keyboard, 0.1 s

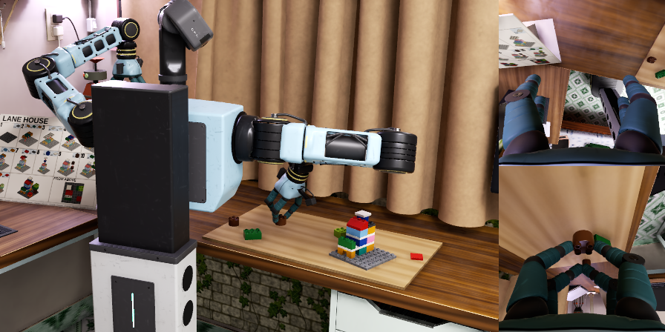R 90 611 1715, -31 88 35, -74 0 -68, 25, tips 19 -18 130, 19 23 131, -19 5 127, -19 -5 127. L -370 347 1969, 0 100 0, 94 0 -33, 112, tips 19 66 131, 19 -66 131, -19 -66 131, -19 66 131. Base. Camera 1453, 0 27 96, 100 -1 0

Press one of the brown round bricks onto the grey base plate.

R> d21 r14 w3 x15
